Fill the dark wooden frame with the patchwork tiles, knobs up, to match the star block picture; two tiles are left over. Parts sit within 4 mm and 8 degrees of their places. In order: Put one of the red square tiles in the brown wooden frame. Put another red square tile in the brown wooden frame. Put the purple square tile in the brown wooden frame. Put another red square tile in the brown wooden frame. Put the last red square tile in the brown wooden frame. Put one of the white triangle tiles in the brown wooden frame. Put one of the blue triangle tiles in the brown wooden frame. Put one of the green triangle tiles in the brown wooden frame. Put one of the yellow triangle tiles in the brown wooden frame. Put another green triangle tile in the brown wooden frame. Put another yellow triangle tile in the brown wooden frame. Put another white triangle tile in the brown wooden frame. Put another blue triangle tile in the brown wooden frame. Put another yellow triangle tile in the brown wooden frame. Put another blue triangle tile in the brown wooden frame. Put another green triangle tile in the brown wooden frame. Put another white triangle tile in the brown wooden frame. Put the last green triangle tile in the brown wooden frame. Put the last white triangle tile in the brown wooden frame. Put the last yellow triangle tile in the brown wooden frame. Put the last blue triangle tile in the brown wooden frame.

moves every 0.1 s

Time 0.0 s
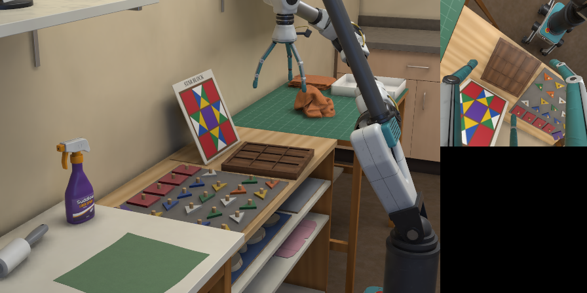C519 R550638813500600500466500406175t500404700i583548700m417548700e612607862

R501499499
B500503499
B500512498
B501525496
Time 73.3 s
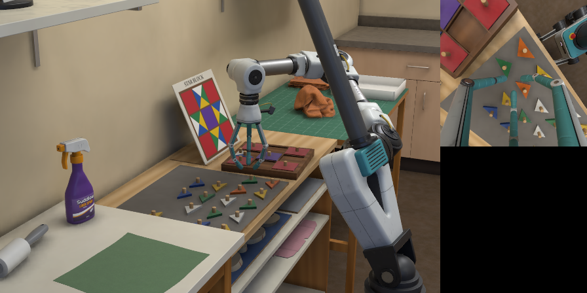C519 R520690754500600501494501400036t500476700i521512699m479512699e592621806

R502499431
R501499431500497500500e462483476
R502502431e461483473
R502506433500497500500e461484471
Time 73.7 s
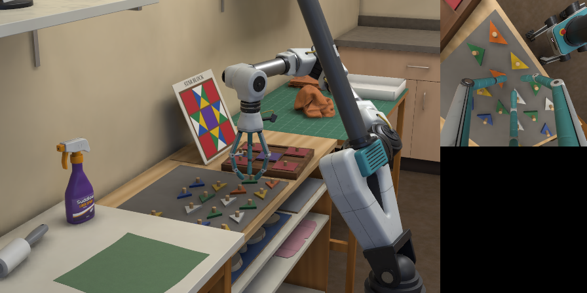C519 R520690732500600501497501400036t500476700i521512699m479512699e579614797

R501513443
R501519457499497500500
R501520475
R501516488
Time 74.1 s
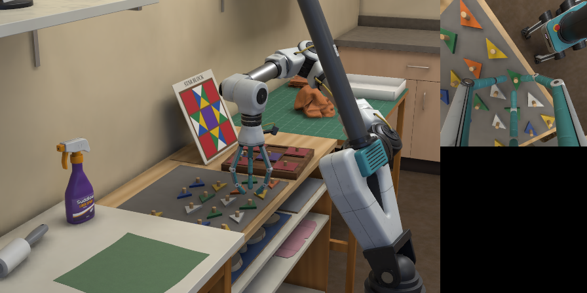C519 R521695717500600501499501400036t500476700i521512699m479512699e568612790

R501509495499499500500
hold
hold
hold
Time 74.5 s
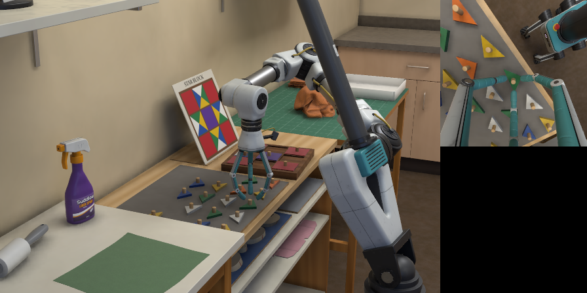C519 R521698715500600500500500400036t500476700i521512699m479512699e567613790

hold
R499505499t500506500i496497500m504497500
R499511499t500511500i491494500m509494500
R499514499500501500500t500512500i490494500m510494500
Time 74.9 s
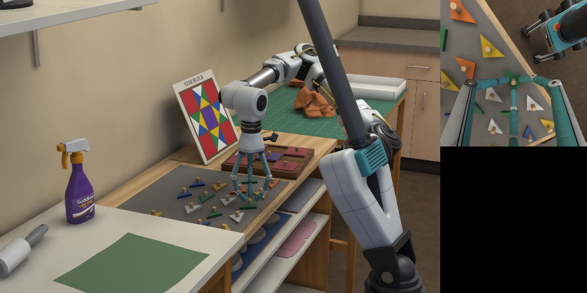C519 R520700716501600500500500400021t500484700i515508699m485508699e566614790

R500512499t500505500i491495500m509495500
R500507499t500504500i496498500m504498500
Rt500503499i498499499m502499499
R500501499t500508498i492496497m507496497
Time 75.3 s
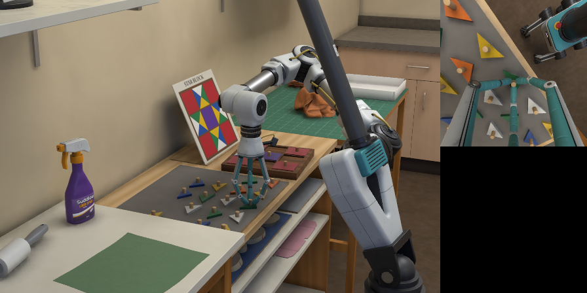C519 R520703716500600500499500400010t500489699i510506699m490506699e566615790

Rt500512496i486492494m514492494
Rt500513495i484490493m516491493
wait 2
R500489499i484491493
R500479500
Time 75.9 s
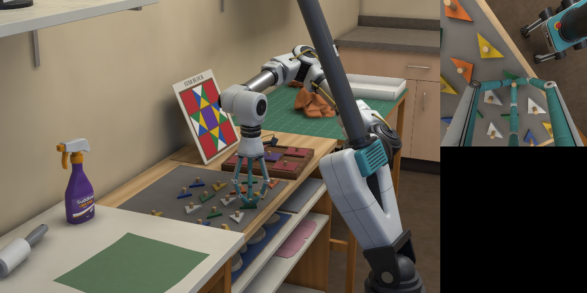C519 R520703716501600500499500400007t500491699i509505699m492505698e566615790

R501466509
R502462520
R502467537500504500500
R502478549500509500500
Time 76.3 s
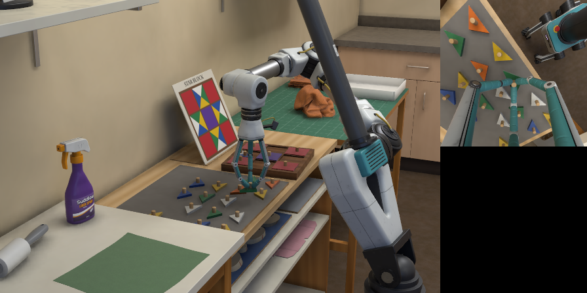C519 R521691723500600500497500400007t500491699i509505699m492505698e572613793

R502489558500515500500e543510527
R502495562501520500500
R502497563501523500500
R502498562501524500500
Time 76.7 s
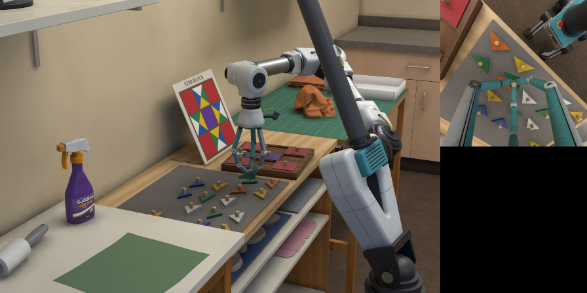C519 R521689744500600500476500403007t500491699i509505699m492505698e587616801

R502499562501524500500
R502500562501524500500
R502499562501524500500e533514514
R503499562501524500500e531512511
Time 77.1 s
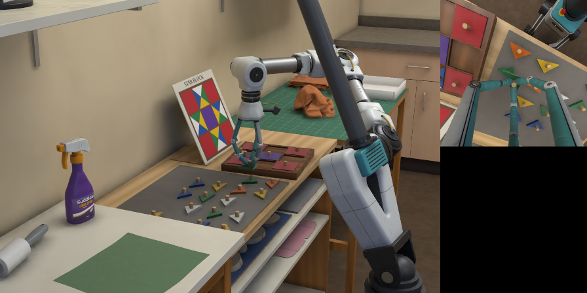C519 R522689765500600500450500413007t500491699i509506699m492505698e598621807

R503499563501524500500e528511509
R503499563501524500500
R502499563501524500500
R502499562501525500500
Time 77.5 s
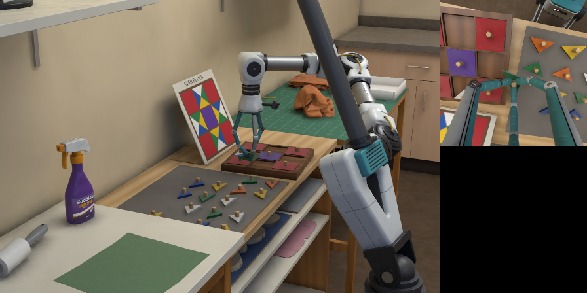C519 R522689786500600500429500430007t500491699i509506699m492505698e607624810

R502499562501524500500
R502499562501524500500
R503498562501524500500e507507503
R503499562501524500500e503505502
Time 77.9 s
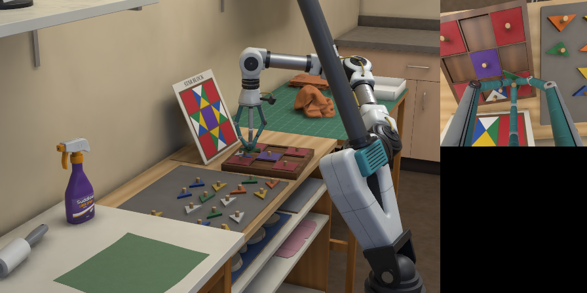C519 R523690804500600499414500449007t500491699i509506699m492505698e611628811

R502500562501521500500e500505502
R502504560501517500500e498506502
R502512549m516492494
R502518536501505500500
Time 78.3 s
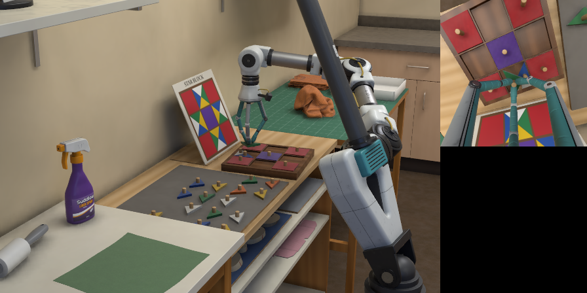C519 R523692826500600499405500469007t500491699i509506699m492506699e611629812

R501519519
R501515508
R500509501
hold
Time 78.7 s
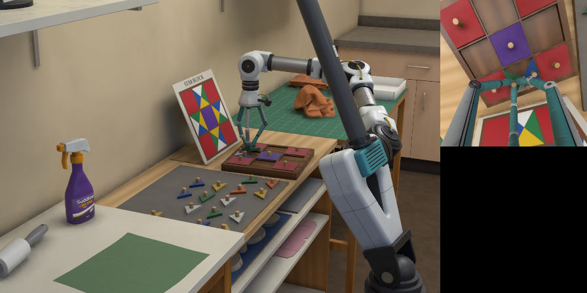C519 R524697829500600500405500470007t500491699i509506699m492506699e611632813

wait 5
R500498498
R500497498t500511496i483491492m516492493
hold
hold
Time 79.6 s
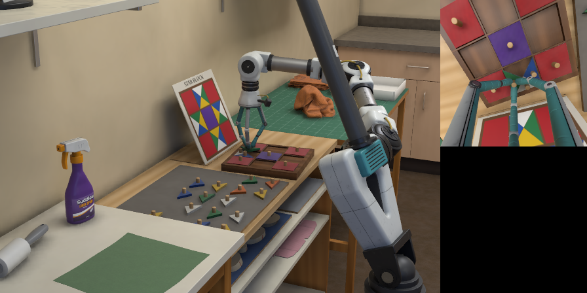C519 R523697829500600500405500470007t500491699i508506699m492506699e611632813

hold
hold
R501499498500501500500
R501501497
R502504497
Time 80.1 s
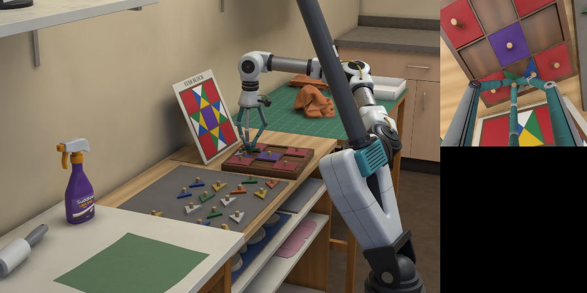C519 R523697829500600500404500470007t500491699i508506699m492506699e611632813

R501507498
R501507500
R500504501
R500502501
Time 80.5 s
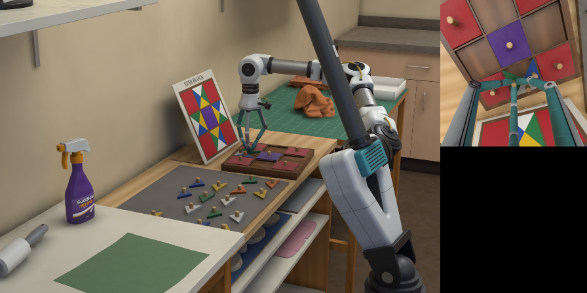C519 R524700829500600500404500470007t500491699i508506699m492506699e612633813

R500501500
hold
hold
Ri484492493
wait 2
Rt500505498i491496497m508496497
R500499499500501500500t500499500i499500500m500500501
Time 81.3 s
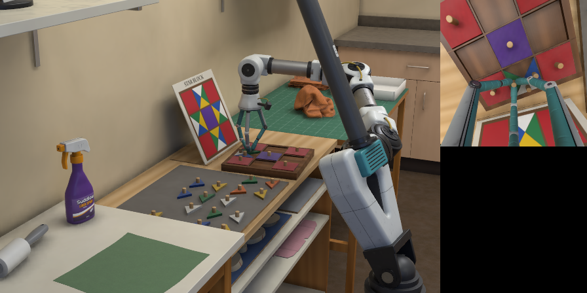C519 R523700829500600500404500470007t500491699i509506699m492506699e612633813

Ri501500500m499500500
Rt500499500i501501500m499501500
Rt500498500i501501500m498501500
R501496498t500497500i502501500m498501500
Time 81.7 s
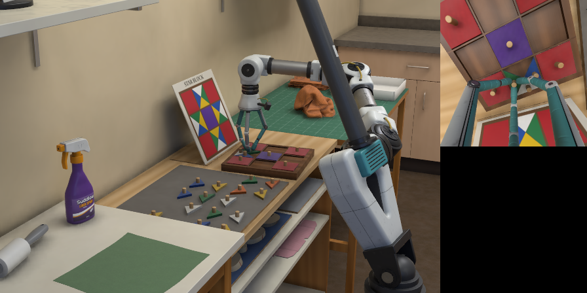C519 R523700829500600500404500471011t500489699i511507699m490507699e611633813

R501488498t500491500i508504500m492504500
R500479496500499501500t500489500i510505500m490505500
R493472485500494501500
R485472471500489500500t500495500
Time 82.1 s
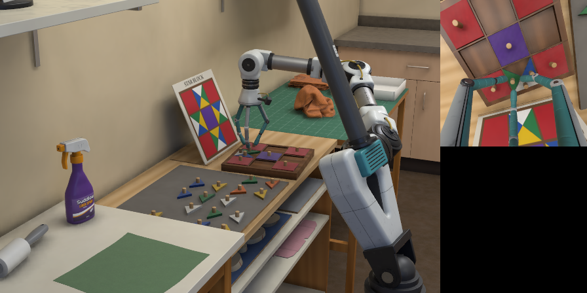C519 R523694828499600500405499468034t500477699i520512699m480512699e612631813

R476478455500482500500e477487494
R471486445500477500500e472487493
R468493439500473500500
R467497436500472500500
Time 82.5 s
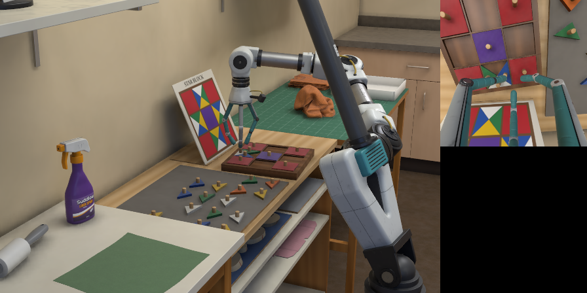C519 R513690810500600500416500445036t500476699i521512699m479512699e604627810

R466498436500471500500
R467499435500471500500
R467498435500471500500
R467499435500472500500e457495485
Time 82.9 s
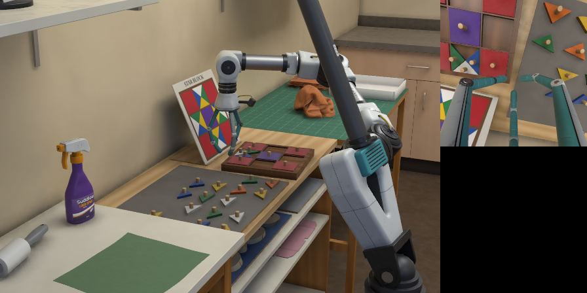C519 R502690789500600500439500421036t500476699i521512699m479512699e591624807

R467499436500472500500e456494483
R467499436499472501500e457495481
R467498436499471501500
R467499436499471501500
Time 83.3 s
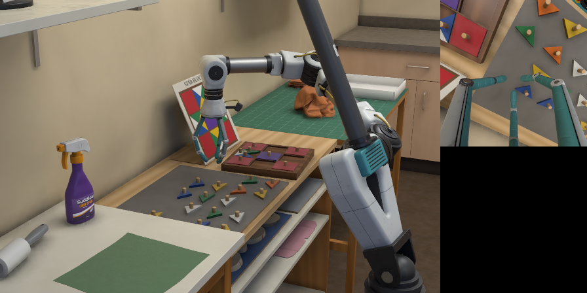C519 R491690769500600500467500406036t500476699i521512699m479512699e577621800

R466499436500471500500
R466499436500472500500
R467499436500472500500
R467499436500472501500
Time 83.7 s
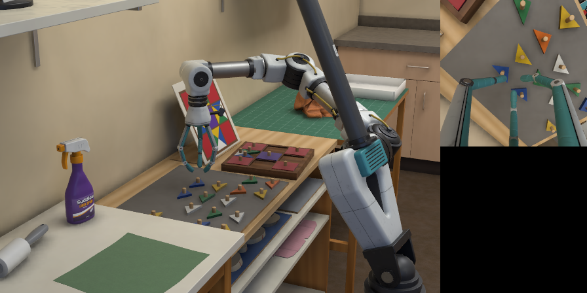C519 R481690751501600500495500400036t500476699i521512699m479512699e561621790

R467499436500471501500e457503462
R467499436500471501500e455504457
R467499436500471500500e458505454
R467499436500472500500
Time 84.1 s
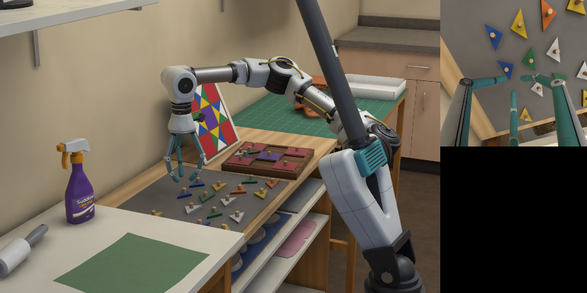C519 R469690728501600500532500405036t500476699i521512699m479512699e546622776

R467499436500472501500
R467500436500472501500
R467502436500472501500
R468506438500471501500
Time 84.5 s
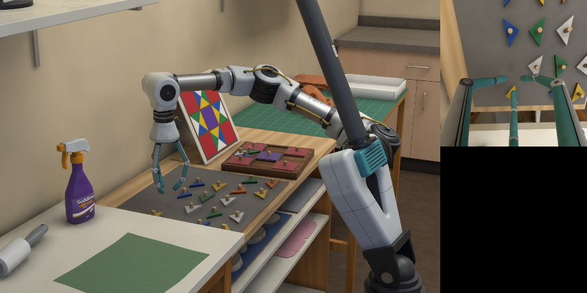C519 R458690707501600500560500420036t500476699i521512699m479512699e533624758

R474513448500471501500
R481519461500472501500
R489520477500476501500
R495516488499481501500
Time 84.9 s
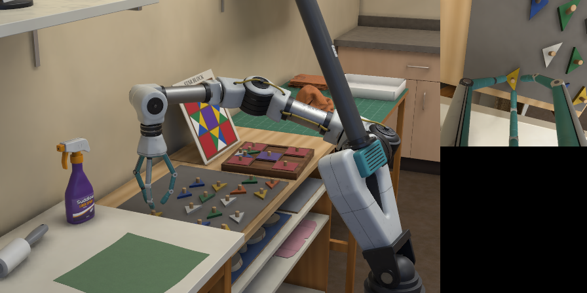C519 R451696695500600500581500442036t500476699i521512699m479512699e526630744

R498509496500488501500
hold
hold
hold
hold
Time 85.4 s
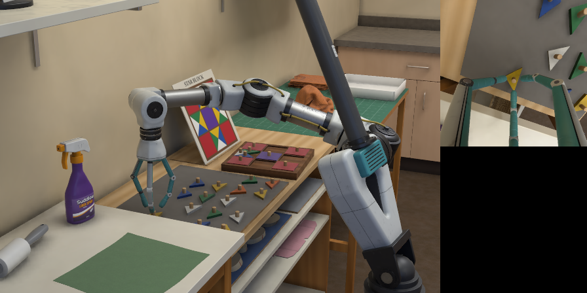C519 R451698694500600500586500448036t500476699i521512699m479512699e526631744

hold
hold
R502499500
hold
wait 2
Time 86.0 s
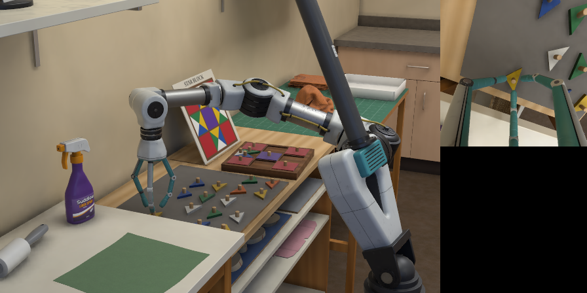C519 R451698694500600500586501448036t500476699i521512699m479512699e526631744

hold
R500506499500499499500t500504500i496498500m504497500
R500512499t500509500i491495500m509495500
R500516499t500510501i490494501m509494501
R500513500t500510500i491494500m509495500
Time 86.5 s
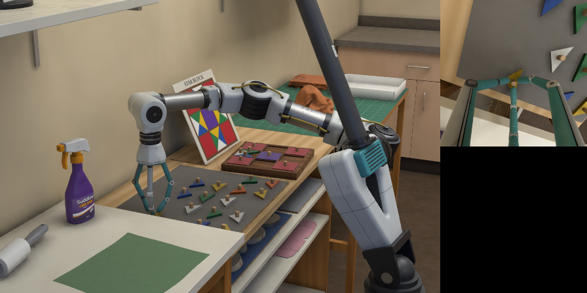C519 R451702694501600500586500449016t500485699i512507700m488507700e525633744

R501507500t500502500i496498499m504498499
Rt500508497i490494496m511494496
Rt500499500i499500500m501500500
Rt500505499i494496498m506496498
Rt500509497i488493495m512493495
Rt500514496i483490493m517490493
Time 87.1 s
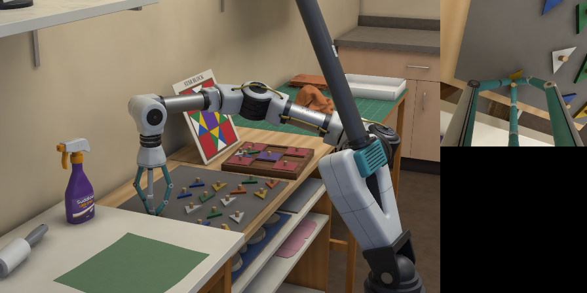C519 R451703695501600500586500449007t500489698i508505699m492505699e525634745

hold
Rt500512496i484491493
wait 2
R501490499
R501479500
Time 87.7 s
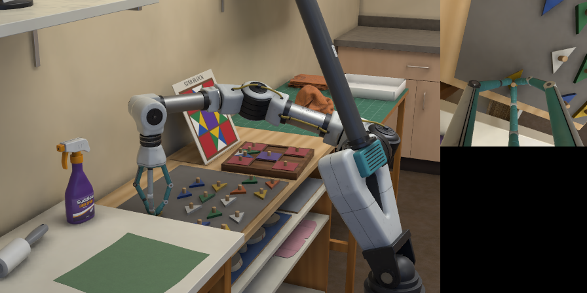C519 R451702695501600500586500449007t500489699i508505699m492505699e525634744

R506466507
R512461517
R521467533
R529478547
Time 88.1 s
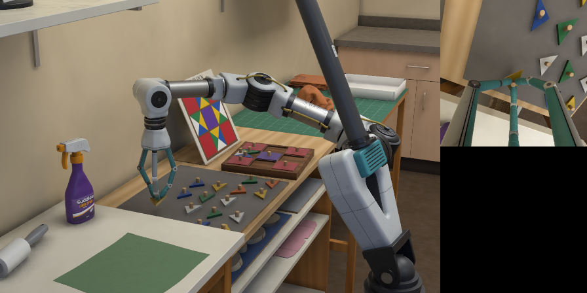C519 R455691701500600500586500449007t500489699i508505699m492505699e528628748

R535489556
R537495559e534493561
R538497559
R538498559
